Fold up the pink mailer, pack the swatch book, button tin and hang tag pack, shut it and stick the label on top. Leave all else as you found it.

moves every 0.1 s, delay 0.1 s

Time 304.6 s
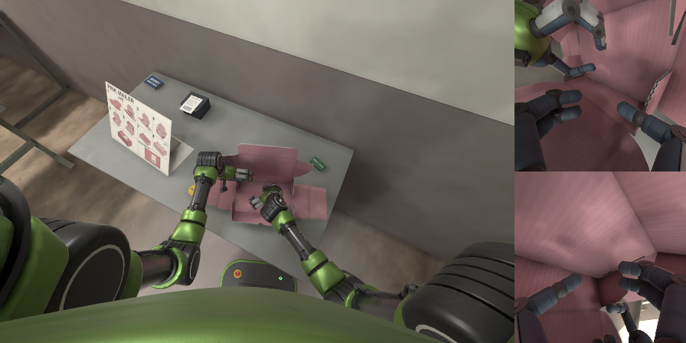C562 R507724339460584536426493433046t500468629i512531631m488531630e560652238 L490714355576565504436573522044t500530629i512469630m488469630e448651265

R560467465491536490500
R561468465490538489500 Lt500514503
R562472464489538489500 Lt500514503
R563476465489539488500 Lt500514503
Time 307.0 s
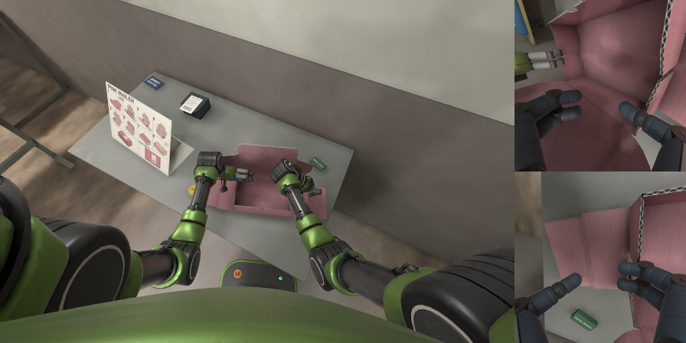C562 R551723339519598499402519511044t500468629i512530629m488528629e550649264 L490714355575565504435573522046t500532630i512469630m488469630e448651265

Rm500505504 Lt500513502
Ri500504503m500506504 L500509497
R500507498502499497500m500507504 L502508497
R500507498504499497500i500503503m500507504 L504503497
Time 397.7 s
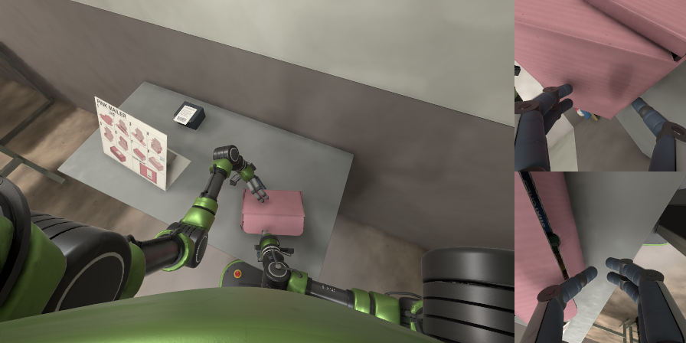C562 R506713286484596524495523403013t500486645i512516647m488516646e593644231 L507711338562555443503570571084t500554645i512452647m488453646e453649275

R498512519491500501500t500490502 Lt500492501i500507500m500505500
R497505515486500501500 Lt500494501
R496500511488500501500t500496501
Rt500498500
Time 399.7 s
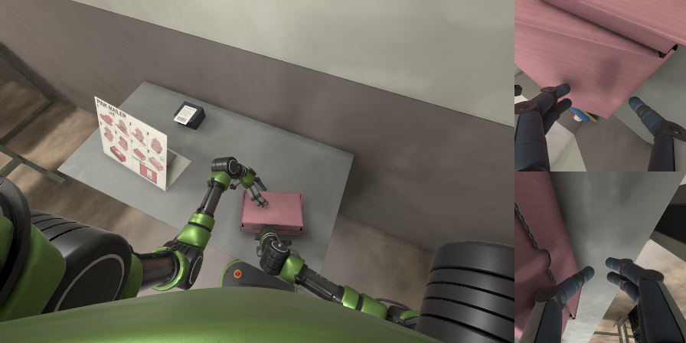C562 R506722287483598501494500400016t500483645i512516647m488516646e584646224 L507715336562567459505549587083t500550645i512450647m488451646e450651263

R513457513489518525500t500501500 L500506494516500499500
R506456533488521531500t500501500 L500506494516500499500i500502500
R501458547488524534500 L499506495515500499500
R501460557487526536500 L499508494515500499500i500503501
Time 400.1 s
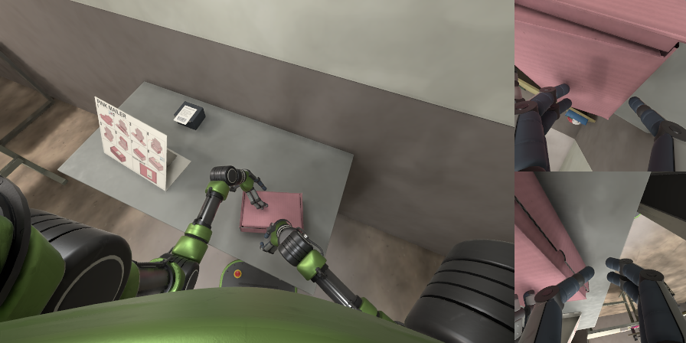C562 R509709291456590495477484404016t500483645i512516647m488516646e584642212 L507715336562572470506533594083t500550645i512449646m488451646e448652255

R507462561486529538500 L497508495513500499500
R516467561486531539500 L493501497507500500500i500506502
R525473558485533539500 L489493499501499501500
R535481555485535538500 L485485500496495503500i500508502
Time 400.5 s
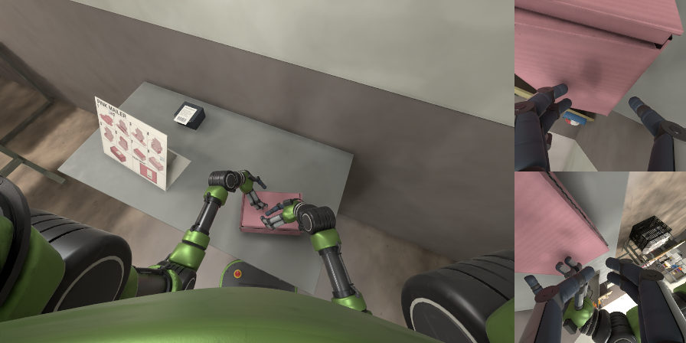C562 R511696311423563503460455420016t500483645i512516647m488516646e565646210 L506714336563574477505526596085t500550645i512446646m488451646e446652251

R543487551484536536500 L483478501493488505500i500509502
R551493548484537535500 L479478496489479508500i500501500
R557498545483537534500 L475480490487471511500i500498499
R560501543483538534500 L472482485486465513500i500497499
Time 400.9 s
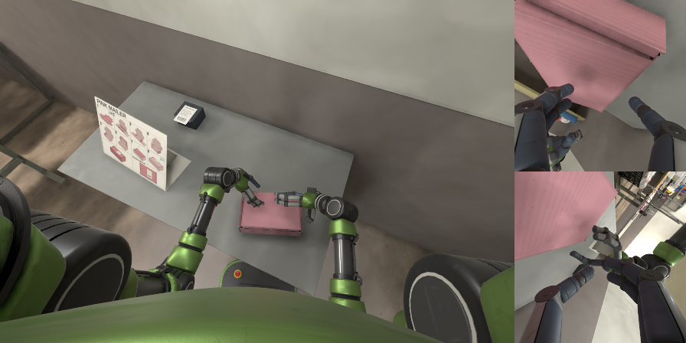C562 R525692328409530530458425449016t500483645i512516647m488516646e554648217 L501708335562576479489535593081t500550645i512454647m488451646e446652247

R562503541483538533500 L468484482486463515500
R564504536484539532500 L463485480486462515500
R566504530484541530500 L458486479485462515500
R567505521484542528500 L455486476485461515500
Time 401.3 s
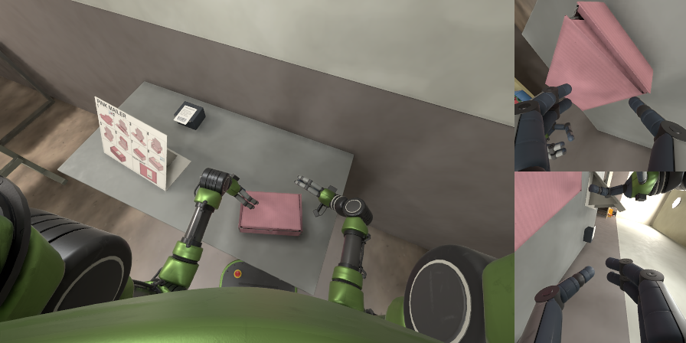C562 R546692343423507564476405480016t500483645i512516647m488516646e551650226 L490703329555583491447543573082t500550645i512452647m488451646e443651240

R566505514485541525500 L453487473484462515500
R558505508487536521500 L453488472485462515500
R546504505490529515500 L455489472485464514500
R529502502493518509500 L462491475487468513500
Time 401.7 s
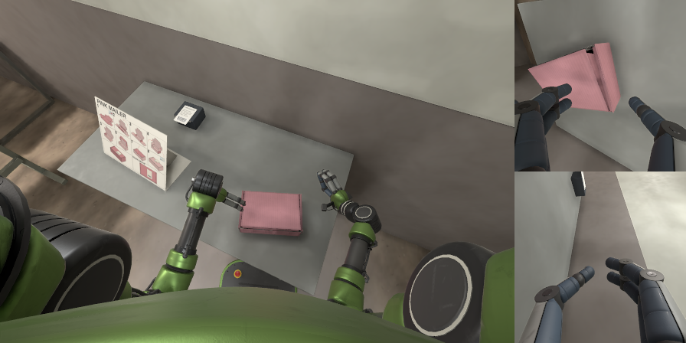C562 R567694349457503590500400503016t500483645i512516647m488516646e549650228 L474700321544590498416541535082t500550645i512452647m488451646e442650234

L470493480489475510500
L482496487493485506500
L491498493496493503500
hold
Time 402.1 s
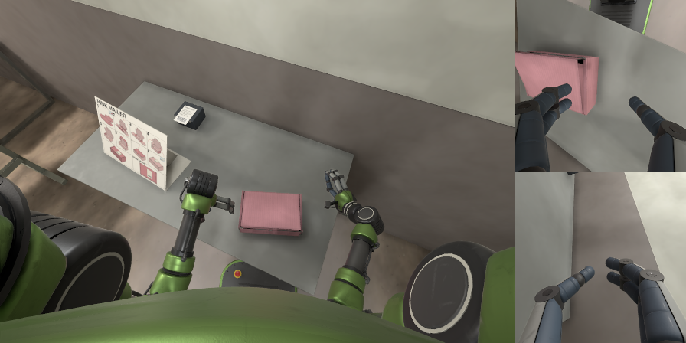C562 R573694350467505594506400507016t500483645i512516647m488516646e548650228 L465697316535594499406535507082t500550645i512452647m488451646e442649231

hold
hold
hold
hold
L515501497
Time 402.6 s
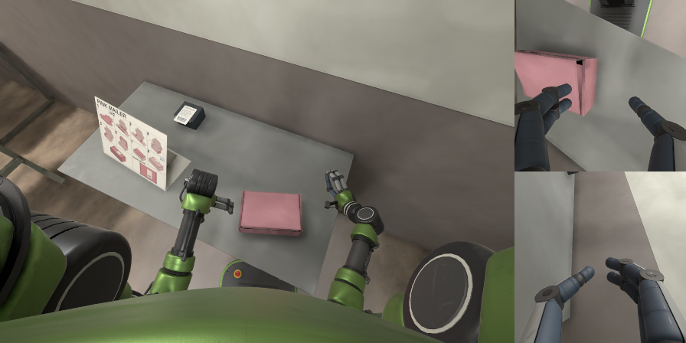C562 R573694349467505594506400507016t500483645i512516647m488516646e548650228 L464697315534594498406534506082t500550645i512452647m488451646e442649232

L531502494501500500500
L550503491502500500500
L562504488503500500500
L569505487503500499500
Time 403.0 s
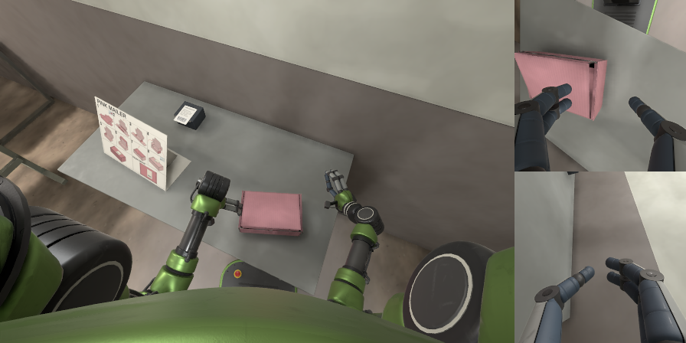C562 R573694349467505594506400507016t500483645i512516647m488516646e548650228 L475698314534594499406534506082t500550645i512452647m488451646e440650233

L572505486503500499500
L572505487503500499500
L568507487503500499500
L553514489
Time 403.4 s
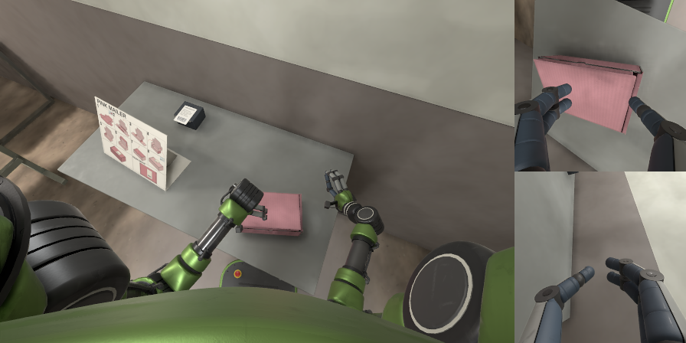C562 R573694349467505594506400507016t500483645i512516647m488516646e548650228 L498700310533594503406533507082t500550645i512452647m488451646e438651242

L535521492
L518523496
L507520498
L502516499
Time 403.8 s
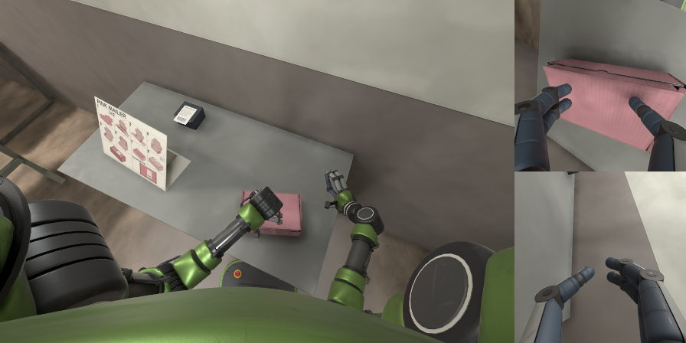C562 R573694349467505594506400507016t500483645i512516647m488516646e548650228 L510706308534594504406533508082t500550645i512452647m488451646e442651247

L501517498t500500501
L501517499
hold
hold
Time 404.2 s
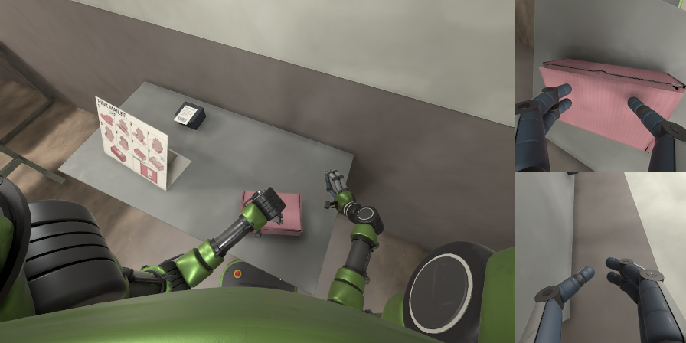C562 R573694350467505594506400507016t500483645i512516647m488516646e548650229 L510707309531595505405530508080t500548644i512452647m488451646e444652250

Lt500503502
hold
Lt500504503
R497501499499497498500 L502509498
R492504496497490494500 L503498497t500505503
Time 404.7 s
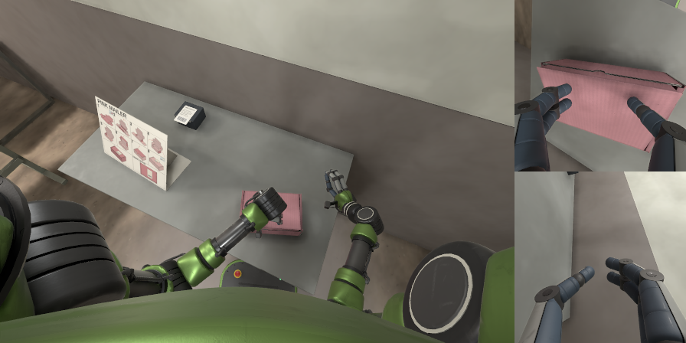C562 R573694350467505594506400507016t500483645i512516647m488516646e548650228 L510707309529596505405529508079t500548645i512452647m488451646e444652250

R486506491494481490500 L509491493501501493500t500505502
R480509485491473486500 L516486487503501493500
R476510479489468483500 L528487478506501494500
R474511475489465481500 L540492470510500495500t500498499
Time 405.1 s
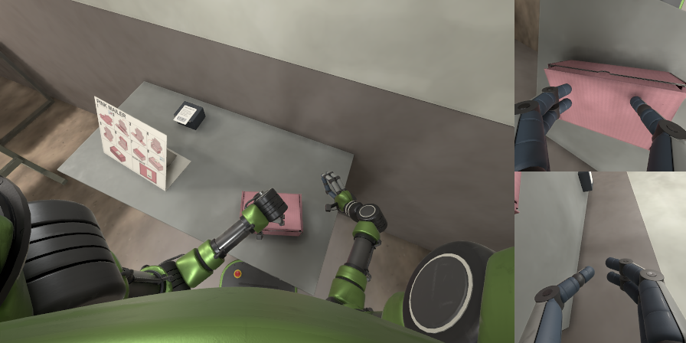C562 R568696346453513587495401512016t500483645i512516647m488516646e549650229 L512705306532594506406532509085t500553647i512452647m488451646e443651248

R473511474488464481500 L546501466511500495500t500497498
R474512475488464481500 L546508469511501496500
R473512476488464481500 L538515477508501497500
R473512476488464481500 L528521488
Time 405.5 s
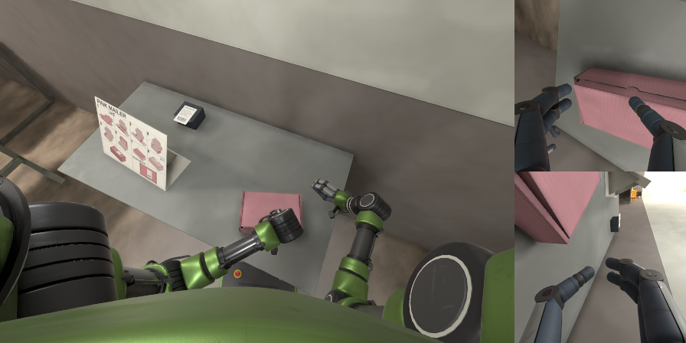C562 R558701337426539555464408517016t500483645i512516647m488516646e553651235 L528705296537591518407535514082t500550645i512452647m488451646e445652251

R472512477488465481500 L518521496502500498500
R472512477489466481500
R476514481491472484500 L503506500
R483519486494481489500
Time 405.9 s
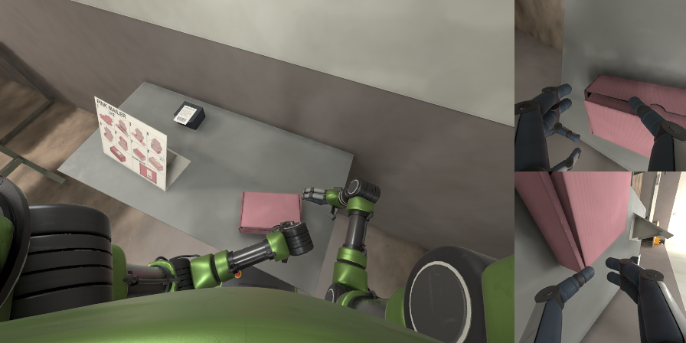C562 R550705330422559522442419511016t500483645i512516647m488516646e555652237 L534710294538590520408536515082t500550645i512452647m488451646e447652252

R490522492496489494500
R495522496
R498517498
hold
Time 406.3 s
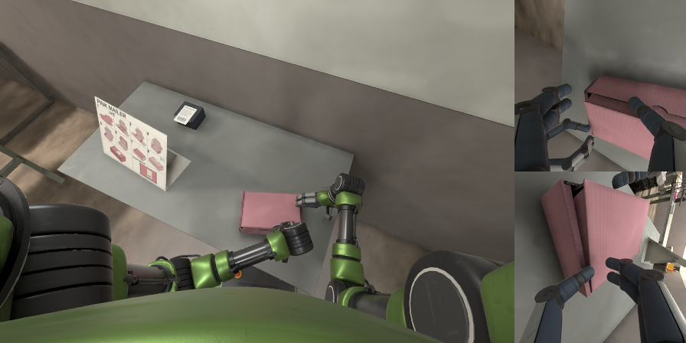C562 R546712326426567505433426504016t500483645i512516647m488516646e557652240 L534711294539590520408536515082t500550645i512452647m488451646e447652252

Rt500496502
Rt500493503
Rt500491503
Rt500489504
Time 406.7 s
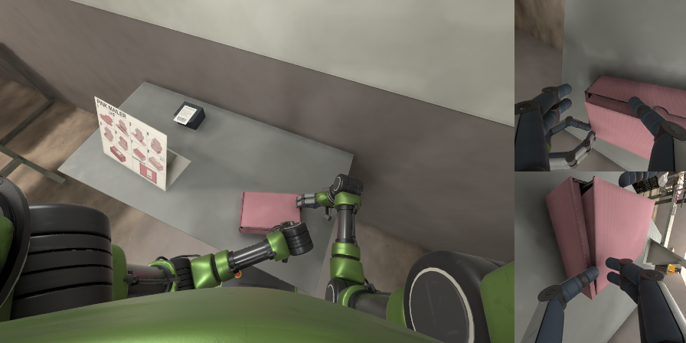C562 R546714326426567505433426504009t500490643i512516647m488516646e556652241 L534711295539590520408536515082t500550645i512452647m488451646e447652252

Rt500488504
Rt500486504
Rt500485505 L500500501
Rt500484505 L500500505
Rt500483505 L501500508
Rt500482505 L500499508
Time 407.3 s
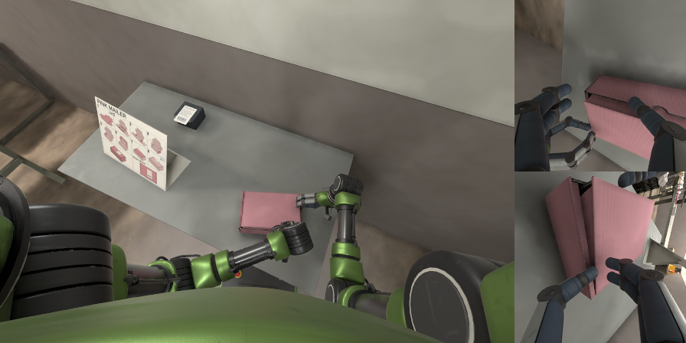C562 R546714326426567505433426504011t500488643i512516647m488516646e557652241 L534711295539590520408536515082t500550645i512452647m488451646e448652252

Rt500481505 L500497506
Rt500480505 L500494503
L500492503
Rt500479505 L500491503
